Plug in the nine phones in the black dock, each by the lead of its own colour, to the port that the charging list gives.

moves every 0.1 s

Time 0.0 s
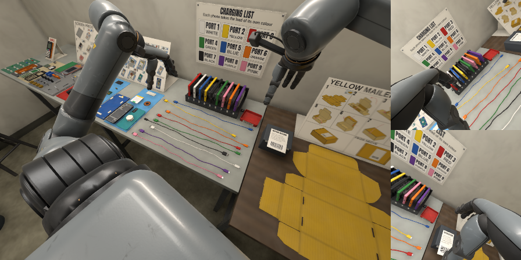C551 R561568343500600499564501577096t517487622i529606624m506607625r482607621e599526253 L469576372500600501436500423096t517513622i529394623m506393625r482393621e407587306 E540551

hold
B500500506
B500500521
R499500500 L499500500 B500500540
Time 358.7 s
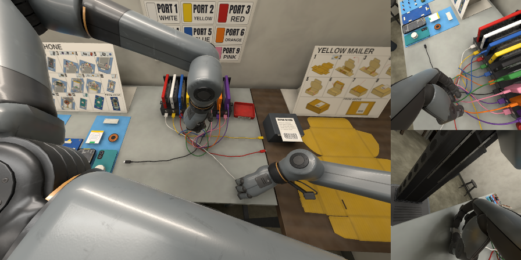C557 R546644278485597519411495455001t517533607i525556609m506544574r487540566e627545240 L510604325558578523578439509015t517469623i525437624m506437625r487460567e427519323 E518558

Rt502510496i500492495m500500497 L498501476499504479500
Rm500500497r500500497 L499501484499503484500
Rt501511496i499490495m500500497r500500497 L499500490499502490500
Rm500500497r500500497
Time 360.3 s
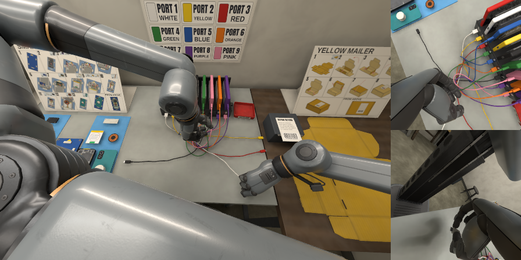C557 R545633280480595522418496442000t516534607i525556609m506545563r486543556e627541238 L510604318574564520564424506015t517469623i525437624m506437625r487460567e413522317 E518558

R498484507509479504500
R497485509509478504500e498496510
R497486509509477504500e496496514
R497487510509477504500
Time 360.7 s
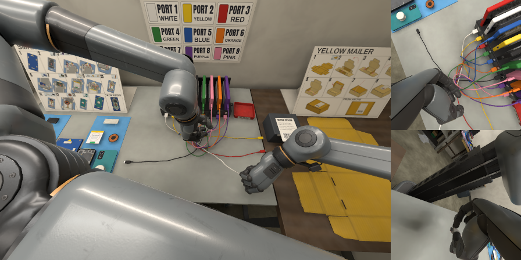C557 R544627284465590526442501418000t516534607i525556609m506545563r486543556e626539242 L510604318574564520564424506015t517469623i525437624m506437625r487460567e413522317 E518558

R496488512509478504500
R496489513509478504500
R495489513509478504500
R495490514509478503500
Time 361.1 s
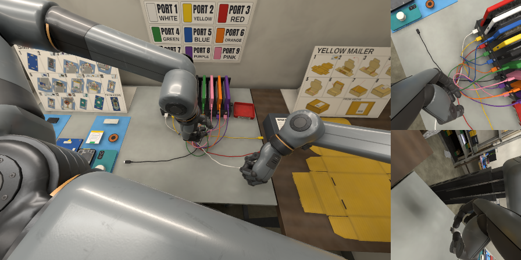C557 R541622289451584524472511405000t516534607i525556609m506545563r486543556e624539248 L510604318574564520564424506015t517469623i525437624m506437625r487460567e413522317 E518558

R495491514509478503500
R495491515509478504500
R494491516509478504500
R494492516509478504500
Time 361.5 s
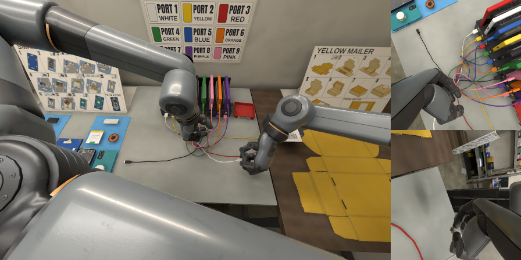C557 R538617296439578516504523403000t516534607i525556609m506545563r486543556e621540256 L510604318574564520564424506015t517469623i525437624m506437625r487460567e413522317 E518558

R494493515509478504500
R494493516510478504500e490497518
R494494516510478503500
R494494517509478503500
